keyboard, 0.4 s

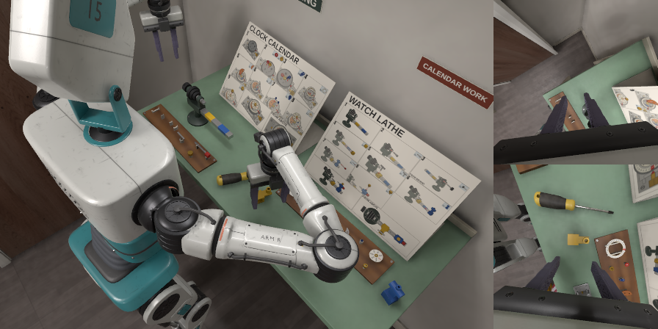R 76 934 587, 0 100 0, 96 0 26, 78. L -266 807 1106, 0 100 0, 95 0 33, 42. Base. Camera 1003, 1 79 61, 100 -1 0

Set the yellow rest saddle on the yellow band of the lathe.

R> a4 f1 w10 q1
